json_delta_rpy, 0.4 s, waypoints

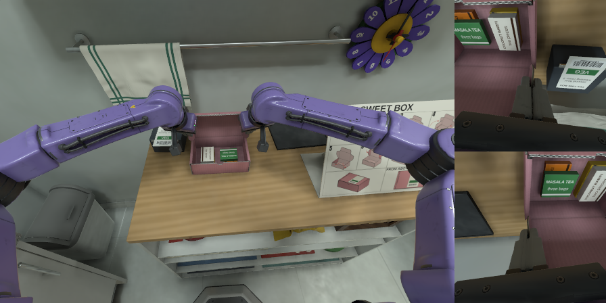R 603 -103 997, 51 10 -85, -22 98 -2, 2. L 605 100 994, 50 -10 -86, 20 98 1, 6. Base. Camera 127 -4 1443, 65 -4 -76, -5 -100 0

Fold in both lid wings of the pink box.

{"right": {"position": {"x": -13.5, "y": 17.7, "z": -11.5}, "rotation": {"roll": 5.4, "pitch": -8.8, "yaw": -22.1}, "grip": 0.00}, "left": {"position": {"x": -13.1, "y": -17.3, "z": -11.4}, "rotation": {"roll": -5.2, "pitch": -9.0, "yaw": 22.0}, "grip": 0.00}}
